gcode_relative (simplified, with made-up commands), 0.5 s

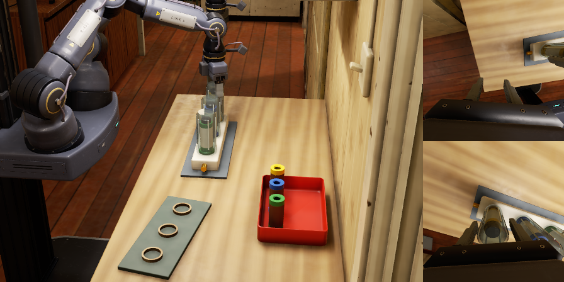R 479 127 126, 0 0 -100, 42 -91 0, 71. L 457 352 212, 0 0 -100, -26 -96 0, 46. Base. Camera 700 -1549 839, -12 88 -46, 99 13 -1

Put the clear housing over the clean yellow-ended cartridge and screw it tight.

T1 G91 G1 X-0.2 Y0.4 Z12.5 A0.0 B0.0 C0.0 S72.2
